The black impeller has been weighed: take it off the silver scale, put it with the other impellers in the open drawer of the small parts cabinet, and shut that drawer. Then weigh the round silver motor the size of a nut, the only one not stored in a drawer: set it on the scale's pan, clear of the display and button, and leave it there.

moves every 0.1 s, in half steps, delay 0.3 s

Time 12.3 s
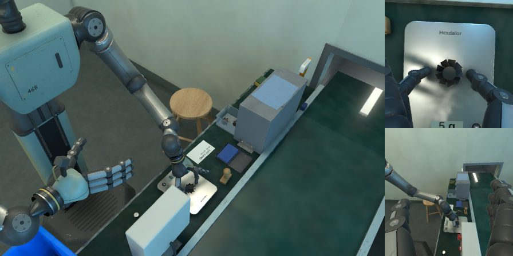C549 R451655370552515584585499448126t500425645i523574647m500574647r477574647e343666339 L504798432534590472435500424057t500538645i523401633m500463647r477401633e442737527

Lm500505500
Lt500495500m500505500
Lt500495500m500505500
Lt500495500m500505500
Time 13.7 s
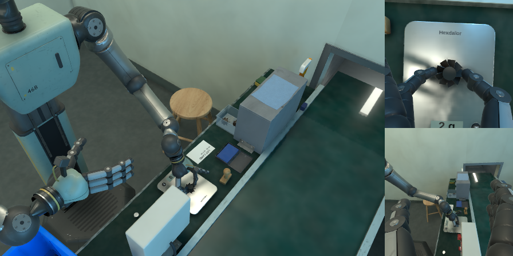C549 R451655370552515584585499448126t500425645i523574647m500574647r477574647e343666339 L504798432534590472435500424040t500530645i523404635m500473646r477404635e442737527

L500454506i500506504r500506504e494504487
L500464506i500507504r500507504
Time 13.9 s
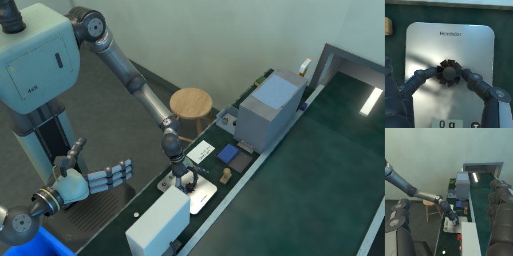C549 R451655370552515584585499448126t500425645i523574647m500574647r477574647e343666339 L504797432534590472435500424040t500530645i523408638m500473646r477408638e442737527

L501478504
Li500502501r500502501
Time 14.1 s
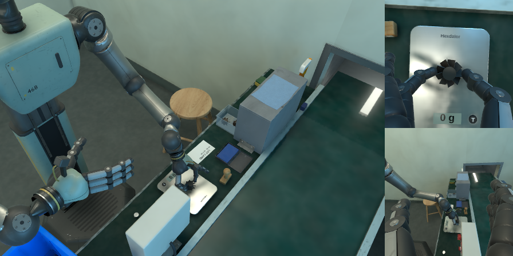C549 R451655370552515584585499448126t500425645i523574647m500574647r477574647e343666339 L504791433533590471435500424040t500530645i523413640m500473646r477413640e441737526

Li500501500r500501500
L499498502
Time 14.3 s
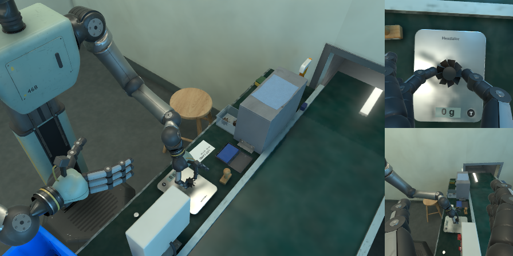C549 R451655370552515584585499448126t500425645i523574647m500574647r477574647e343666339 L504788433533590471435500424040t500530645i523415642m500473646r477415642e439738524

Li500502501r500502501
L501496511500498500500i500503501r500503501
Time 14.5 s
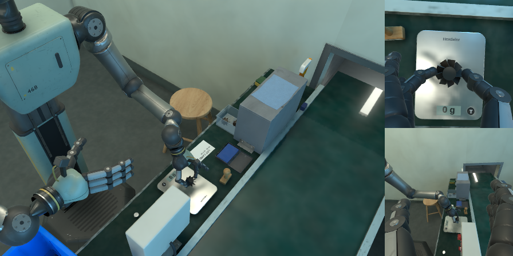C549 R451655370552515584585499448126t500425645i523574647m500574647r477574647e343666339 L504786433533590471435500424040t500530645i523419644m500473646r477419644e439738524

L507494525500494500500
L514492547498490499500
L524490571498486499500
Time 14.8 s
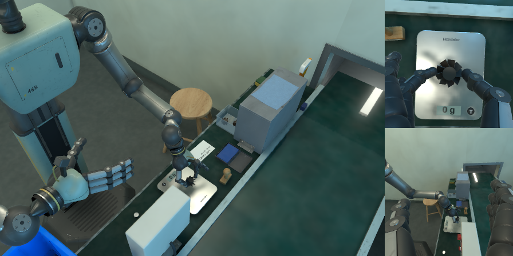C549 R451655370552515584585499448126t500425645i523574647m500574647r477574647e343666339 L504786433533590471435500424040t500530645i523419644m500473646r477419644e439738524

L529486585500482500500
L531486592500480500500e466510514
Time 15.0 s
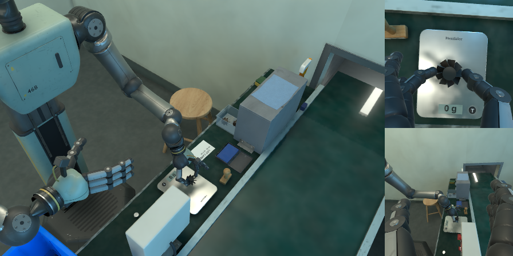C549 R451655369552515584585499448126t500425645i523574647m500574647r477574647e343666339 L505786436534590472437500423040t500530645i523422645m500473646r477422645e438739524

L534486597501480498500
L534484597501478498500
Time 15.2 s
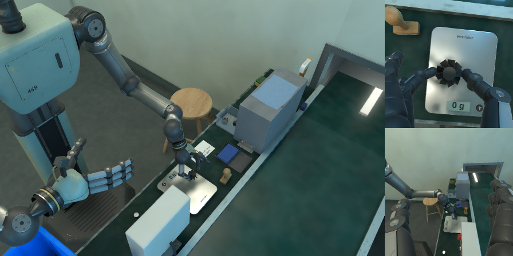C549 R451655369552515584585499448126t500425645i523574647m500574647r477574647e343666339 L508785443535590473441499419040t500530645i523422645m500473646r477422645e435739528

L534484597502478501500
L533484594502480501500
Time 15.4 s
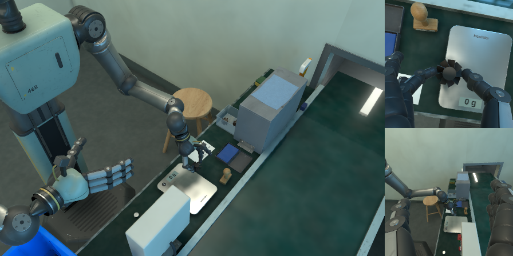C549 R451655370552515584585499448126t500425645i523574647m500574647r477574647e343666339 L510784450537590475445499416040t500530645i523422645m500473646r477422645e431740529

L533484593500480500500e495500503
L534484597500478500500e503498505
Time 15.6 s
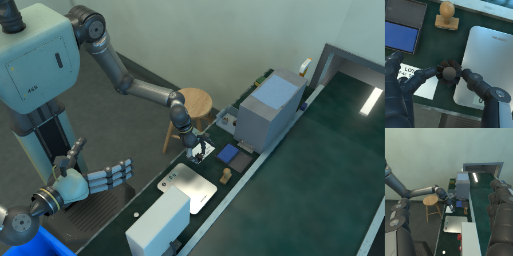C549 R451655370552515584585499448126t500425645i523574647m500574647r477574647e343666339 L515782464540589479454499411040t500530645i523422645m500473646r477422645e428741531

L533484599500478500500e506500500
L534484597500478500500
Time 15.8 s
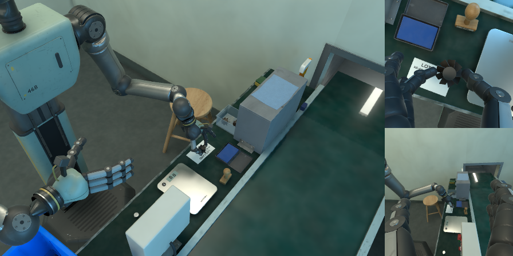C549 R451655370552515584585499448126t500425645i523574647m500574647r477574647e343666339 L519781474540590483461500408040t500530645i523422645m500473646r477422645e426742530

L535484595500478500500
L534484597503480499500
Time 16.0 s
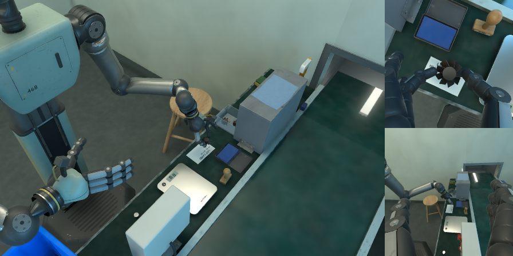C549 R451655370552515584585499448126t500425645i523574647m500574647r477574647e343666339 L522779485542590486469499405040t500530645i523422645m500473646r477422645e425741530

L537486594503480499500
L545490590500478500500e538486527
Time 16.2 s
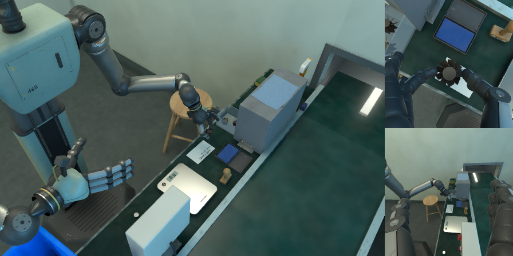C549 R451655370552515584585499448126t500425645i523574647m500574647r477574647e343666339 L526778496543590489477499403040t500530645i523422645m500473646r477422645e426742529

L550496581499480502500e543480537
L555502570501480503500
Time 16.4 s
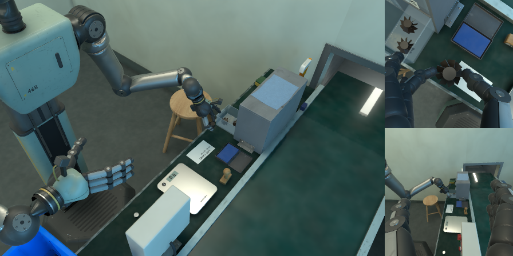C549 R451655370552515584585499448126t500425645i523574647m500574647r477574647e343666339 L530777506544590492484499401040t500530645i523422645m500473646r477422645e427741529

L562508556501482503500
R497500501 L563514545499484502500
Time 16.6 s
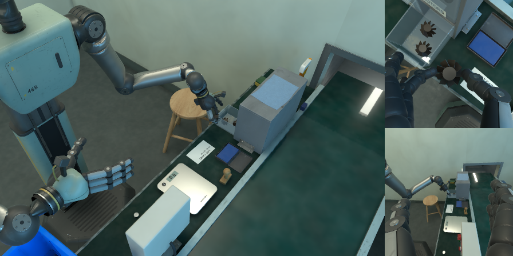C549 R451655370552515584585499448126t500425645i523574647m500574647r477574647e343666339 L535776516544590496492499400040t500530645i523422645m500473646r477422645e431740532

L555512537499486502500
L540508525502490501500
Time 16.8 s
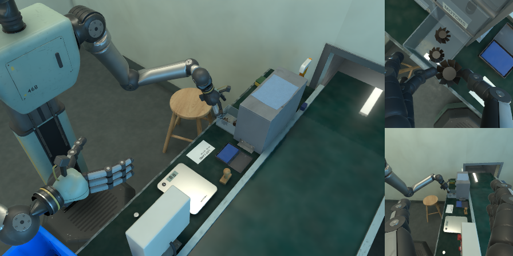C549 R451655370552515584585499448126t500425645i523574647m500574647r477574647e343666339 L541776524543590499500499400040t500530645i523422645m500473646r477422645e436737536

L523504514
L509500505501498498500
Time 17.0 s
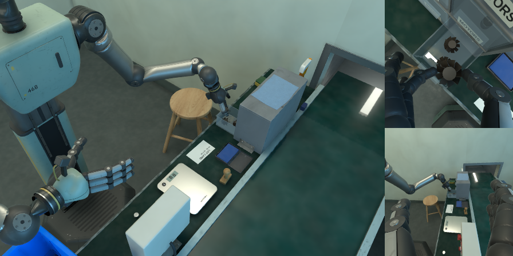C549 R451655370552515584585499448126t500425645i523574647m500574647r477574647e343666339 L546778528542591501504499400040t500530645i523422645m500473646r477422645e441734539

hold
L496498499
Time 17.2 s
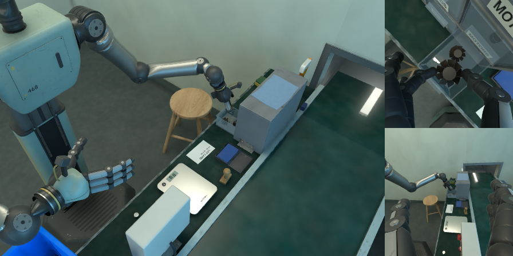C549 R451655370552515584585499448126t500425645i523574647m500574647r477574647e343666339 L553780532540591504510500400040t500530645i523422645m500473646r477422645e445732541

hold
hold
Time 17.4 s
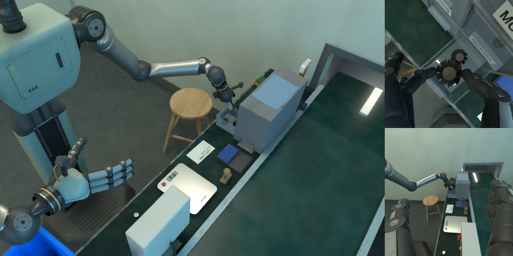C549 R451655370552515584585499448126t500425645i523574647m500574647r477574647e343666339 L555780533541591504511500401040t500530645i523422645m500473646r477422645e446731542

hold
L498498499
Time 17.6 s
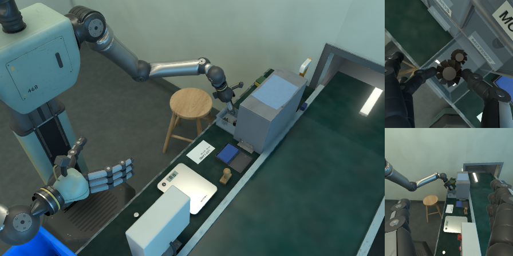C549 R451655370552515584585499448126t500425645i523574647m500574647r477574647e343666339 L554780533541591504511500401040t500530645i523422645m500473646r477422645e446731542

hold
L496498499
hold
L498498499
L500500500
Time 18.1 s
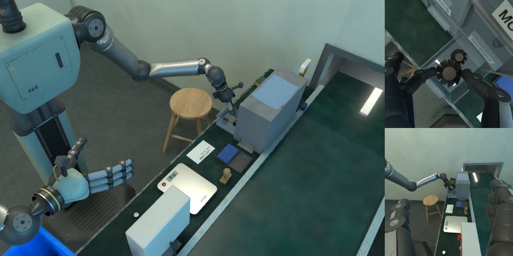C549 R451655370552515584585499448126t500425645i523574647m500574647r477574647e343666339 L554780533541591504511500401040t500530645i523422645m500473646r477422645e446731542

L507510498
L514522496e519486512
